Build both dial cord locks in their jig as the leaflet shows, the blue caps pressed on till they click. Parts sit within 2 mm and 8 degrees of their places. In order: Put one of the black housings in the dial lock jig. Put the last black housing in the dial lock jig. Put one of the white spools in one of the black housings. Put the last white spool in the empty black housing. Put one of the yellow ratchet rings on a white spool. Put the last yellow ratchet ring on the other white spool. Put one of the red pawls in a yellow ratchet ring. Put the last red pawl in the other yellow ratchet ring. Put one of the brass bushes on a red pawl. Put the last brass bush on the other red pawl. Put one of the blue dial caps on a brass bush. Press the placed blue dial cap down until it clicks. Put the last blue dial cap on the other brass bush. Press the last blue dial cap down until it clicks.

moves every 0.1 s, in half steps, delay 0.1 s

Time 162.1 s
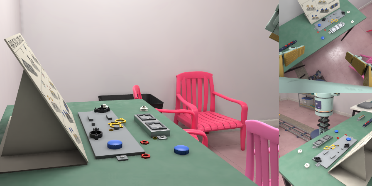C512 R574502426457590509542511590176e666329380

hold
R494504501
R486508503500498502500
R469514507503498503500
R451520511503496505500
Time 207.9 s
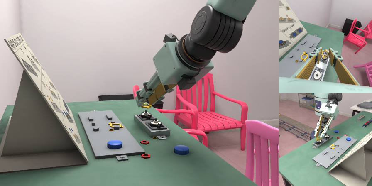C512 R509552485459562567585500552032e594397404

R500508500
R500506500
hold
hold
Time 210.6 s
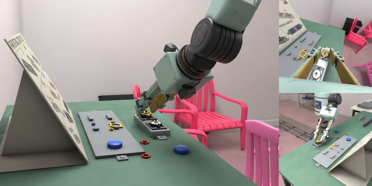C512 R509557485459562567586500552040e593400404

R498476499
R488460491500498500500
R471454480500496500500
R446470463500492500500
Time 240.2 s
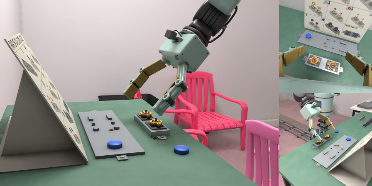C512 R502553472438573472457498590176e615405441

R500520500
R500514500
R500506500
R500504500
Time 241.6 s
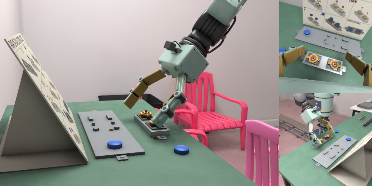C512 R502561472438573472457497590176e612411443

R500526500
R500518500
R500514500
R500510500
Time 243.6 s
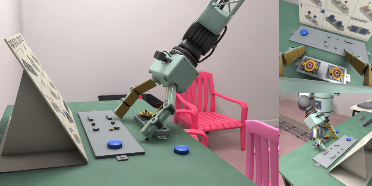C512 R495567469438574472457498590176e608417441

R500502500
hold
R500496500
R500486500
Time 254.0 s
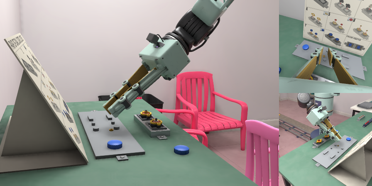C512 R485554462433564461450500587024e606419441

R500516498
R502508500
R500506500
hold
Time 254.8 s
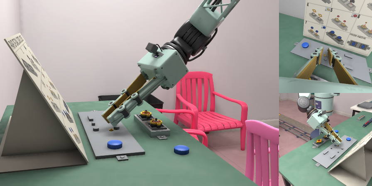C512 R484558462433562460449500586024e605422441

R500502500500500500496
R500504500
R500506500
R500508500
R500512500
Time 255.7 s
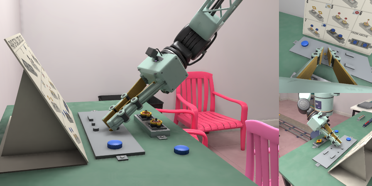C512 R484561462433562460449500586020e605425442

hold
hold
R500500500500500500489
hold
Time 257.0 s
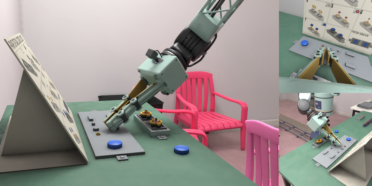C512 R485562462433562460449500586007e605425442

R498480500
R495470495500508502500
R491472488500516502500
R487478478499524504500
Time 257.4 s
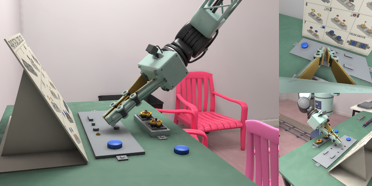C512 R484557461430561464454500589007e605419440

R482490476499532504513
R480496476499536504500
R482496476499536504500
R482498477499532502500
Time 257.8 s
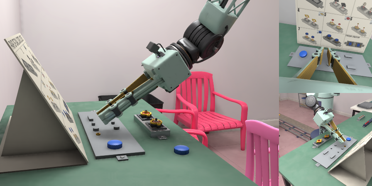C512 R480555456421558481477500597020e603410431

R485500479500530502500
R488504484500524502500
R493510489500516502500
R495512497500508500500
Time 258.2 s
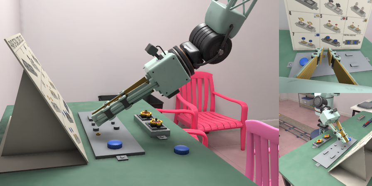C512 R477556453418557495494500600020e599408423

R498510499500504500500
R500506498
R500506498
hold
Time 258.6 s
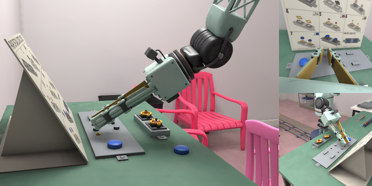C512 R477558452418557496496500600020e598409422

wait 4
R500502500
R500504498
R500506498
R500508498
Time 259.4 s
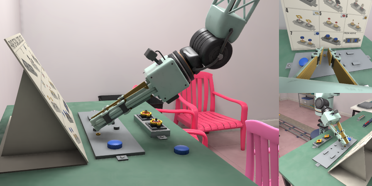C512 R477558452418557496495500600020e598409422

R500514500
R500518500
R500516500
R500512500
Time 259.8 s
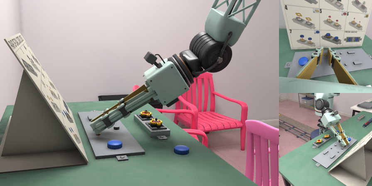C512 R477561452418557496495500600020e597412423

hold
hold
hold
R500502500500500500490
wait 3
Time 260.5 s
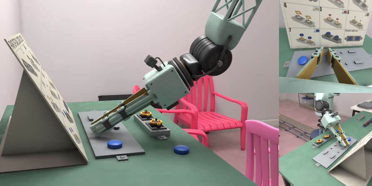C512 R477562452417556496495500600020e596412423

hold
hold
hold
R500500500500500500497
hold
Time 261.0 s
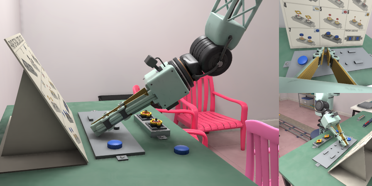C512 R477562452417556496495500600011e596412423

R500500500500500500497
R500500500500500500497
hold
hold
R500490500
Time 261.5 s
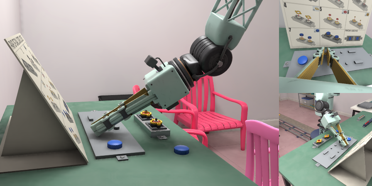C512 R477562452417556496496500600011e597412423

R500478500
R507456503
R518444506500502498500
R540444513500506498500
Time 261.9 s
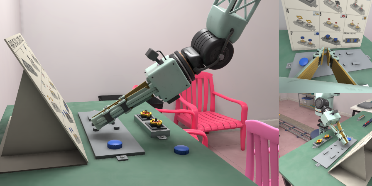C512 R479554453417556497496500600011e600405422

R562456518500510500500
R582472526500512500500
R593480529500514500500
R596486533500514500500
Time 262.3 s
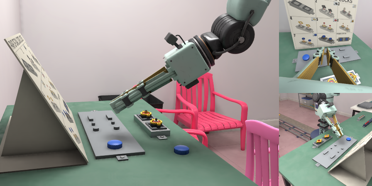C512 R494547457417556504505500600011e608394423

R596490533500514500500
R589500530500514498500
R575512523500512498500
R549528515500508498500
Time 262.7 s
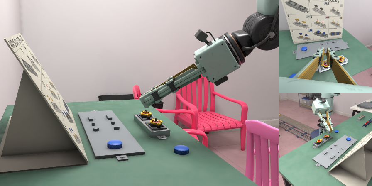C512 R513546463418556513515499599011e615388427

R525538509
R509532504
R502516501
R500508500
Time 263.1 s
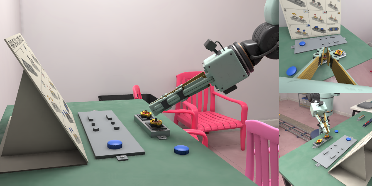C512 R516552465418556514516500599011e614392430

hold
R500504500
hold
hold
hold
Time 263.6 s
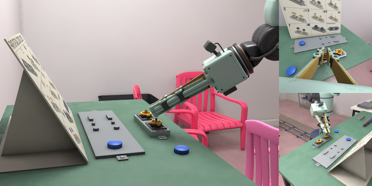C512 R516552465418556514516500599011e614393430

hold
R502504500499500502500
R502506500497500503500
R502512500
R500514500
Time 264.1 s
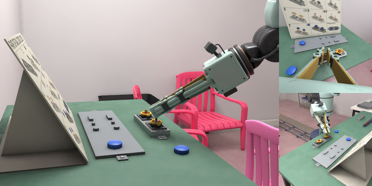C512 R516553465418555513517501599011e613394431

R500512500
R500510500
hold
hold
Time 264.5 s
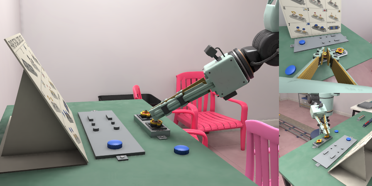C512 R516555465418555513516501599011e613396432

hold
hold
R500502500500500500508
hold
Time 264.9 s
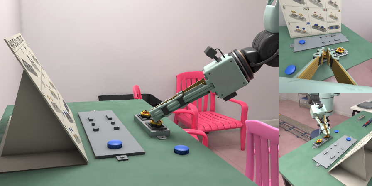C512 R516556464418555513516501599011e613396432

hold
hold
hold
R500500500
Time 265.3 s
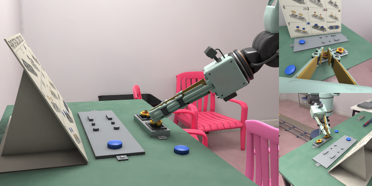C512 R516556464418555513516501599019e613396432

hold
hold
R500488500
R501476498
R505456485500498498500
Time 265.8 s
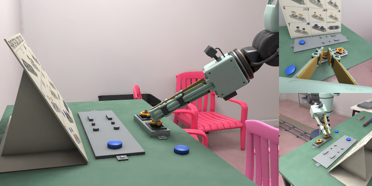C512 R516553464418555513516501599019e613394431

R511448467501496494500
R521464440500492492500
R530492417499488488527
R534512401499484486500
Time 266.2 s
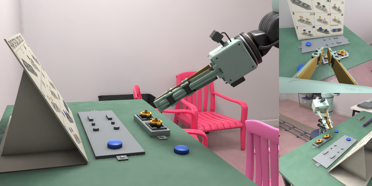C512 R520547453420560509512500599019e616384424

R535514395499484486500
R533522404499484486500
R528532417499486488500
R520542446498490490500
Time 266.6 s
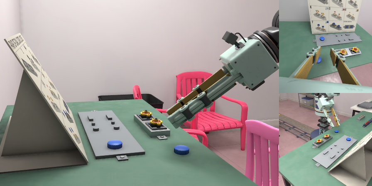C512 R527551434425566502502499600046e614380416

R509546469
R504536489
R503520495
R502508500
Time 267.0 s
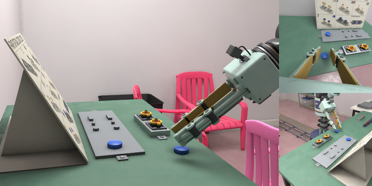C512 R529558429426568500500500600046e610385417

R500506500
hold
hold
hold
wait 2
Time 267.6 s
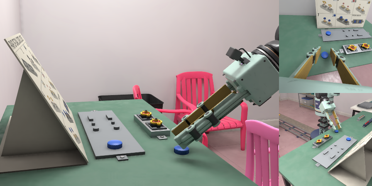C512 R529559429427568500500500600046e610385417

R500502500500496500497
R500504500500494500500
R500506500
R500508498
R500512500
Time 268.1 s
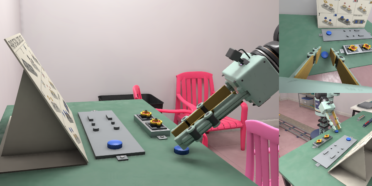C512 R529559429427568498497500600043e610386418

R500516500
R500514500
R500512500
R500506500
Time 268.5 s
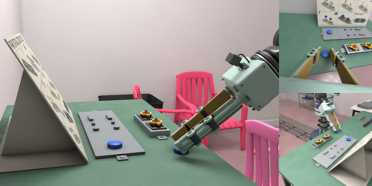C512 R529562429427568498497500600043e609389419

hold
hold
R500500500500500500460
R500500500500500500460
R500500500500500500460
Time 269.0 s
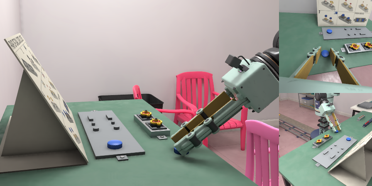C512 R529563429427568498497500600043e609389419

R500500500500500500460
hold
hold
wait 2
R500490500
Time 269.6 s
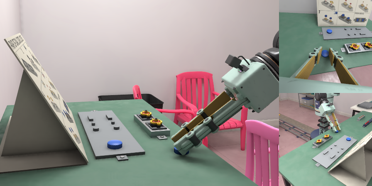C512 R529563429427568498497500600034e609389419

R500478500
R499458504
R493442514
R487438534500496498500
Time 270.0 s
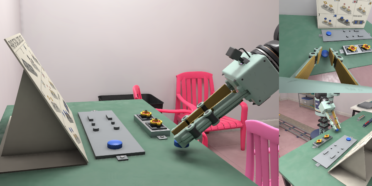C512 R528553431427568498497500600034e613383417

R480446554
R474464574500494500500
R471476585500494502500
R466484592500494502500
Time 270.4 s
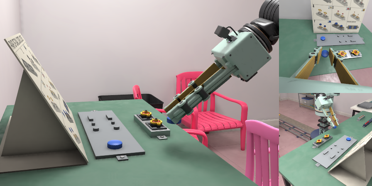C512 R523546445428569495493500600034e619379422

R466486592501496504500
R469496585500498502500
R474510572501498504500
R482524547
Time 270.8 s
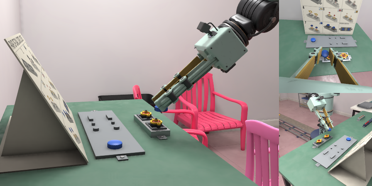C512 R517546462428569491489501599034e621385431

R491532523
R495526505502502501500
R500516498
R501508498
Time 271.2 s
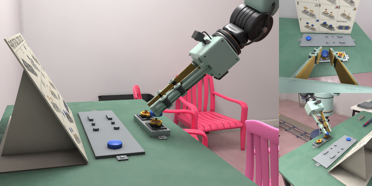C512 R515551465427568492489500599034e620390434

hold
R500504498
hold
hold
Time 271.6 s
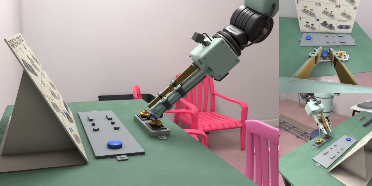C512 R515551465427568492489500599034e619390434

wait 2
R500502500
R500506498
R500510498
R500512498
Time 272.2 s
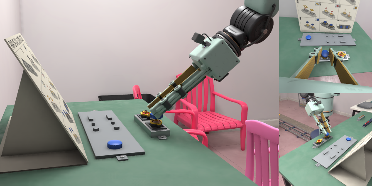C512 R515552465427568492489500599034e619391434

R500510500
R500508500
R500506500
hold
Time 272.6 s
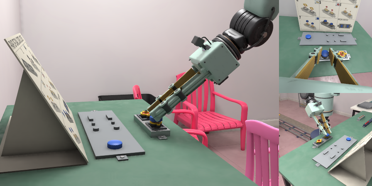C512 R515554465427568492489500599034e618392435

hold
R500502500500500500510
R500502500500500500508
hold
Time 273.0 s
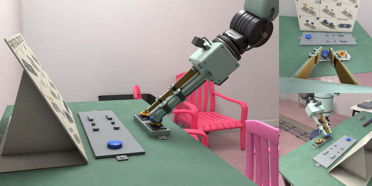C512 R515554465427568492489500599039e618393435

hold
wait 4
R500494500
R500488500
R500484500
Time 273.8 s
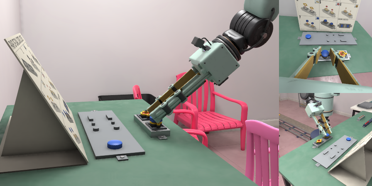C512 R515554465427568492489500599042e619392435

R500486500
R500490500
R498494500
hold
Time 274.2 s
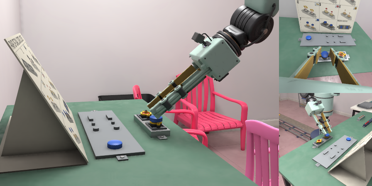C512 R515551465427568492489500599042e619390434

hold
hold
R500500500500500500460
hold
hold
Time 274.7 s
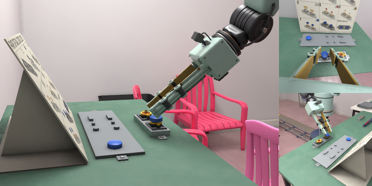C512 R515551465427568492489500599037e619390434

hold
hold
hold
hold
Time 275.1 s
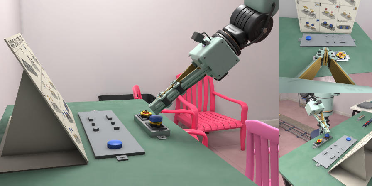C512 R515551465427568492489500599000e619390434

R500504500
R500510500
R500514500
R500516500
R502520500
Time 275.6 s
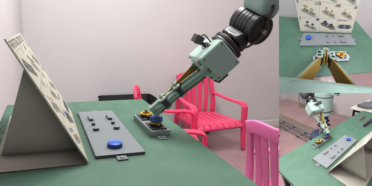C512 R515552465427568492489500599000e619392435

R500526500
R500534500
R500538500
R500544498
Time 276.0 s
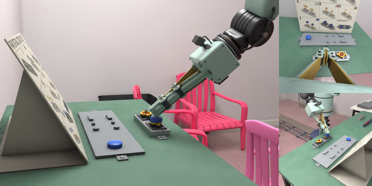C512 R515553465426566492489500599000e618393436

R500550498
hold
hold
R500554498
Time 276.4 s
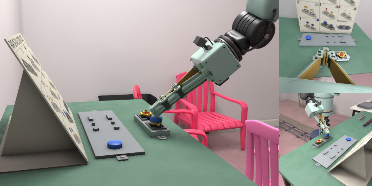C512 R515553465425565492489500599000e618393436

R500556498
R500560498
hold
R497506503500500500500
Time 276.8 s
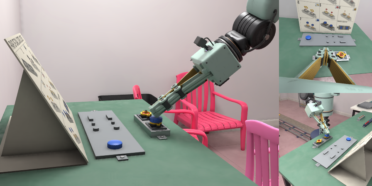C512 R515553465424565492489499599000e618394436

hold
hold
hold
hold
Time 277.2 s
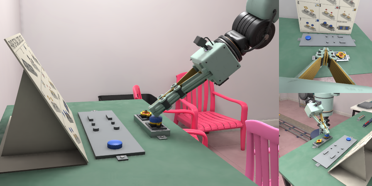C512 R515553465424565492489499599000e619393436

hold
R498498500
R498488499
R491468490
